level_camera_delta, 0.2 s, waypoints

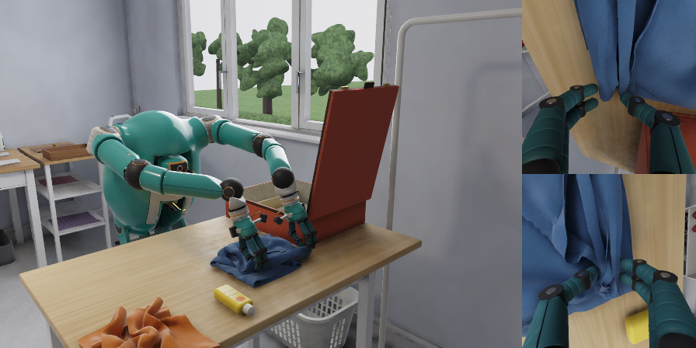R -22 582 1199, 30 95 -12, 53 -27 -81, 27, tips 0 -23 145, 12 21 146, -12 22 146. L 138 579 1320, 31 94 -13, -52 28 81, 31, tips 0 25 145, 12 -24 147, -12 -23 146. Base. Camera 624, 0 25 97, 100 1 0

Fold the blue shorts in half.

R500500500500500500488t500506498i500494499m500494499 L500500500500500500499t500500500i500499500m500500500 B500500500
